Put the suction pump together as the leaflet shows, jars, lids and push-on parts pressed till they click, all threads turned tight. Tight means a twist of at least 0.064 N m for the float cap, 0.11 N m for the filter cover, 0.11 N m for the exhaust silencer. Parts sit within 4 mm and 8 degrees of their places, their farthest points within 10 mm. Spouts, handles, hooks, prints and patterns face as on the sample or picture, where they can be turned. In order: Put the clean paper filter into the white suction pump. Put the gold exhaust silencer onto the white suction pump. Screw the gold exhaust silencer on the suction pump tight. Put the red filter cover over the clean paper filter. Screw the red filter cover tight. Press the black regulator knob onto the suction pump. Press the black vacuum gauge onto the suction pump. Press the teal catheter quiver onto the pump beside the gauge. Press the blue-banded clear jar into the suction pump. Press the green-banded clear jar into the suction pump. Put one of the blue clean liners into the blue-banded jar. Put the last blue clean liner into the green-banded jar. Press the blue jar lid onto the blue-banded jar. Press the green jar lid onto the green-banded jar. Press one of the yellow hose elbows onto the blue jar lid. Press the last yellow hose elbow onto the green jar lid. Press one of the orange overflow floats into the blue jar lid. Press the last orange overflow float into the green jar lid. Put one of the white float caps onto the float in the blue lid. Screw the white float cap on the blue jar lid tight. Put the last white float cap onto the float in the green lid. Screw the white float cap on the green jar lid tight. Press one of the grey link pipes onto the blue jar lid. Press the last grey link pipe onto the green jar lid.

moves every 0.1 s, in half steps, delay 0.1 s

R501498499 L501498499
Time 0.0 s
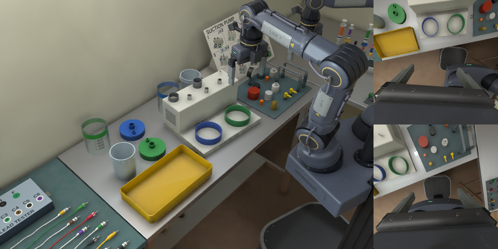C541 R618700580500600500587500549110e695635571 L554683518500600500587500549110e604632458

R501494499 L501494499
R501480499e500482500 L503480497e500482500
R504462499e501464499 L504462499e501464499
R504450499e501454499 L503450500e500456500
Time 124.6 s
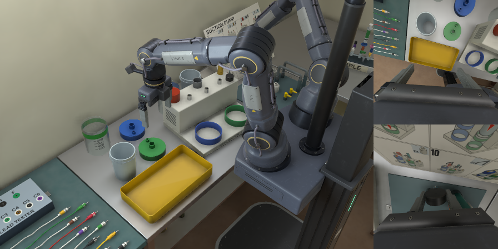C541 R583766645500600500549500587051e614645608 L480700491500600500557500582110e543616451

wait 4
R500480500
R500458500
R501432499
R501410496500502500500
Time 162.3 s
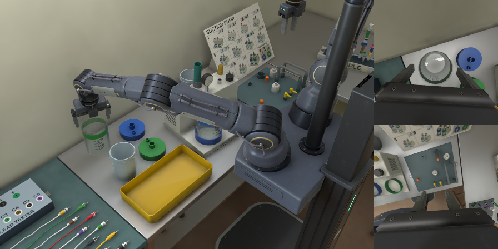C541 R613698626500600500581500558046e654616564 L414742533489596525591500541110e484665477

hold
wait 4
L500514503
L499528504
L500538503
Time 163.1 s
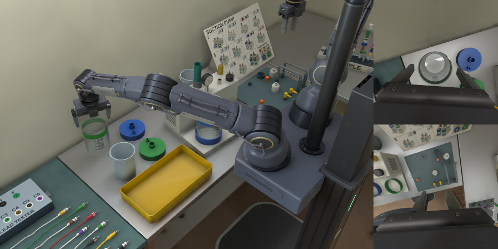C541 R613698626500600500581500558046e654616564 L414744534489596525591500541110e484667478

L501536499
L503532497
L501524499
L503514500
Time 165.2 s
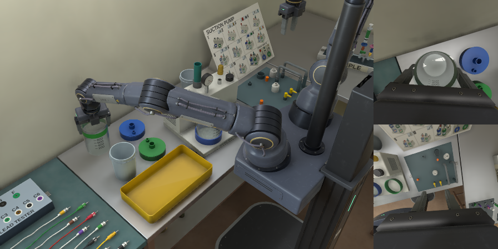C541 R613698626500600500581500558046e654616564 L414749534489596525591500541100e483669478

L525414496500494500500e520444480
L548412489501492501500
L570416487500492500500
L587426489500494500500
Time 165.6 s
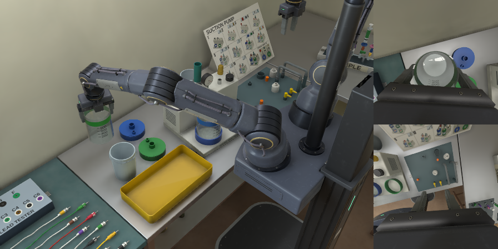C541 R613698626500600500581500558046e654616564 L423732532487596525589500546100e490652471

L595434493500496500500
L600442495499496499500
L602446500500496497500
L606450504501496499500
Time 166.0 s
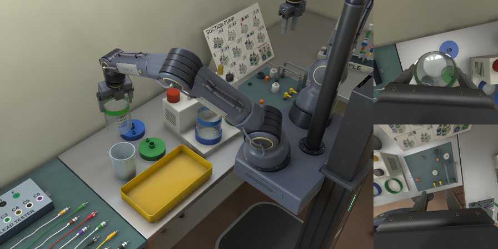C541 R613698626500600499581500558046e654616564 L445719531487596524587500549100e504635465

L605454505500496500500
L605456508500496500500
L608458513500496500500
L609462516
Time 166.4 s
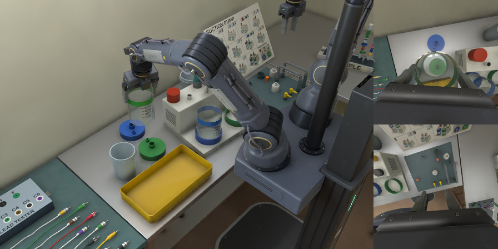C541 R613698626500600500581500558046e654616564 L467710533485596524586500552100e519624461

L609464519499498499500
L606468522500496497500
L609470525501496499500
L609472528
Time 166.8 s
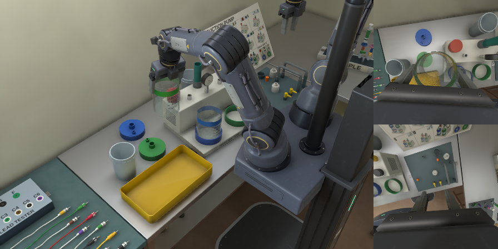C541 R613699626500600499581500558046e654616564 L491703538485596523584500554100e531619458

L608476529500498500500
L607480533500496500500
L604484536500496500500
L607488539501496499500
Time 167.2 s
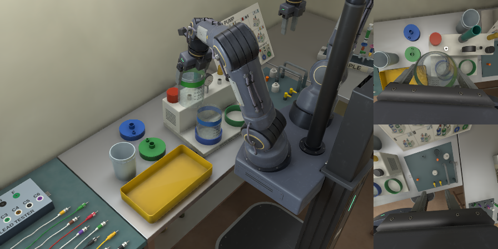C541 R613699626500600500581500558046e654616564 L514699545484596522583501556100e534617459

L606492543501496499500
L603500546500496500500e473506554
L603506549500496500500e472508571
L599518551501494499500
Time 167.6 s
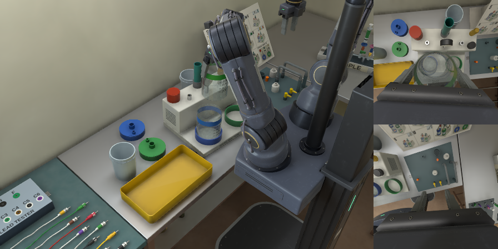C541 R613699626500600500581500558046e654616564 L536699555483596522581501559100e529618470

L592530553501494499500
L584550550501494499500
L569566545501494499500
L549584533501494499500
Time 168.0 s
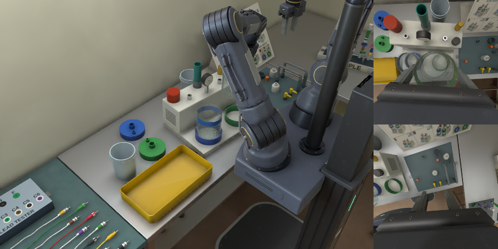C541 R613699627500600500581500558046e654616564 L555710567483596521578500562100e529621492

L531598522500496500500
L515594510500498500500e503530572
L504582501e499528555
L498562496e500522540
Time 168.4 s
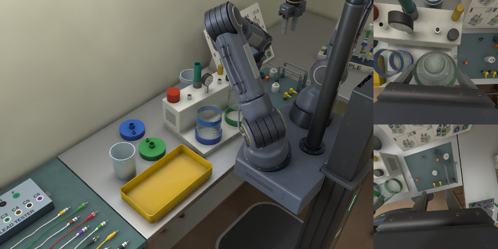C541 R614699627500600499581500558046e654616564 L559730571482596521577500564100e530627509

L498540496
L501518496
hold
hold
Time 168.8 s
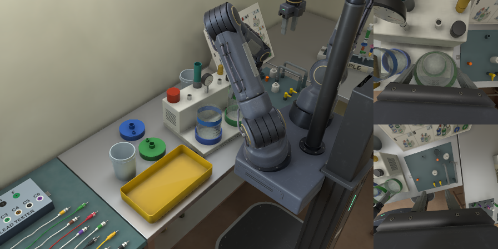C541 R614699626500600499581500558046e654616564 L559736570482596521577500564100e531629512

hold
hold
L498498496
L496498496
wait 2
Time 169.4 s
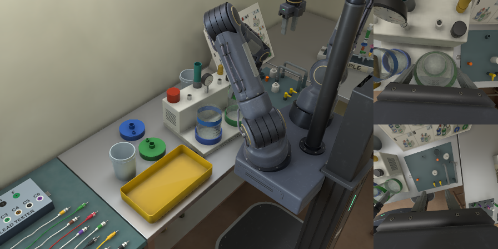C541 R614699627500600499581500558046e654616564 L559736570482596521577500564100e530629512

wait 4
L500504497500498500500
L500512497
L500516497
L500516497
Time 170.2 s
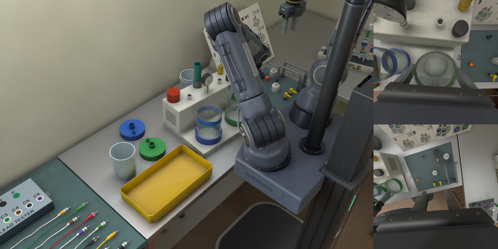C541 R614699627500600499581500558046e654616564 L558738570482596521576500565100e531630514

L501510496
hold
hold
hold
L500510497
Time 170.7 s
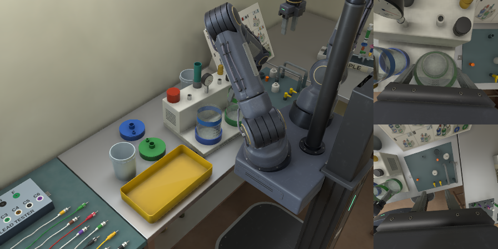C541 R614699626500600499581500558046e654616564 L559740570482596521576500565100e531630515

L500524497
L500532497
L500532497
L501530496
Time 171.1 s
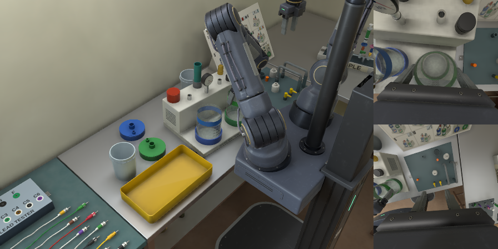C541 R614699627500600499581500558046e654616564 L559745570482596521576500565100e532633518

L500534497
L498534496
L500534497499500499500
hold
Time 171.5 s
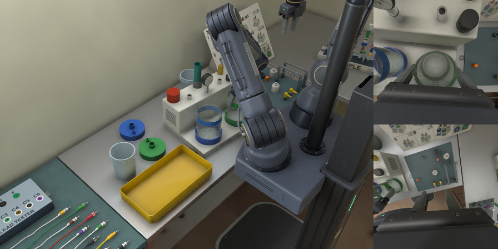C541 R613699626500600500581500558046e654616564 L559746570482596521576500565100e532633519

hold
L500522497
L500512497
L501504496
L501496496
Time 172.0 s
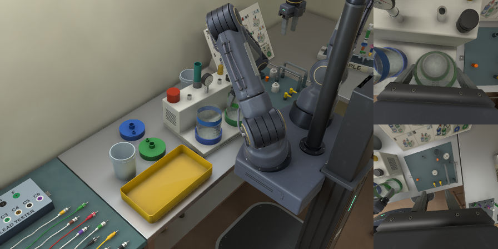C541 R614699626500600499581500558046e654616564 L559746570482596521576500565100e532632518

hold
L501494496
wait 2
L500496497499500499510
hold
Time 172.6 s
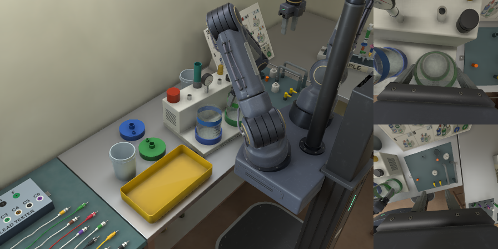C541 R614698627500600499581500558046e654616564 L559746570482596521576500565100e533632518

hold
L501496496
hold
hold
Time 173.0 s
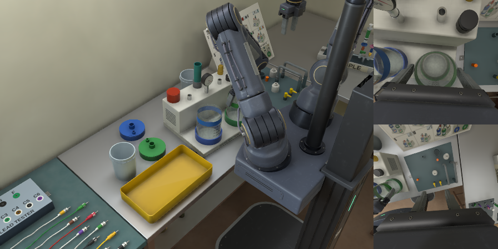C541 R614698626500600499581500558046e654616564 L559745570482596521576500565110e532632518

hold
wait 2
L500480497
L500458497
L500442497e487482464
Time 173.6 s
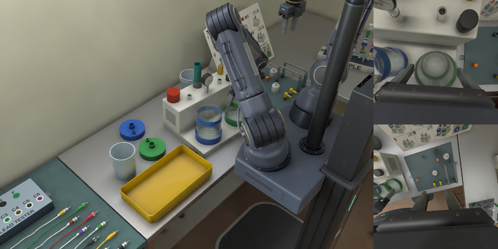C541 R614699627500600499581500558046e654616564 L559742570482596521576500565110e532630515

L500440497
L498452496499500499500
L493470493497500497493
L476484482496500496500
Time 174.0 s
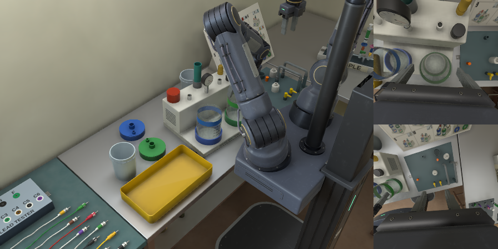C541 R614699626500600499581500558046e654616564 L558731570483596520576500565110e529627508

L456490469494500495500
L435494453494500495500
L417496443494500495500
L408500437496500496500
